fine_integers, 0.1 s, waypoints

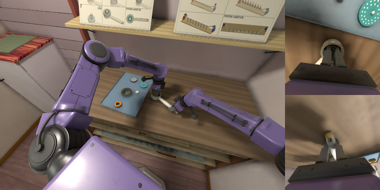R 539 93 18, 9 41 -91, -97 24 1, 22. L 573 231 27, 1 0 -100, 97 26 1, 14. Base. Head 33 51. Camera 109 40 624, 53 35 -78, 55 -84 0
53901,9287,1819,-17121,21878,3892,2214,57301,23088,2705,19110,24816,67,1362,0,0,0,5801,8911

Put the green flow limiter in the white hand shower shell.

54055,9399,1683,-17282,21713,3799,980,57191,23255,1105,19040,24964,76,751,-26,0,-13,5788,8907
